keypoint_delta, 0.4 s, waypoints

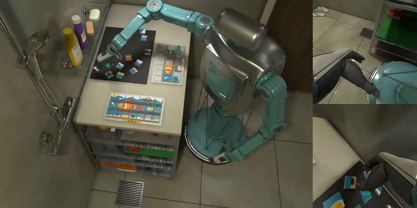R -314 1345 1129, 0 100 0, -100 0 -4, 45, tips 15 17 125, 21 77 126, 4 76 125. L 388 1747 739, 4 75 66, 69 -50 52, 96, tips 15 12 123, 21 -106 124, 4 -106 125. Base. Camera 2219, 0 84 54, 100 0 0

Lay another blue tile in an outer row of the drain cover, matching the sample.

R457507532495500471506500529t500500500m500500500 L500500500 B500500500
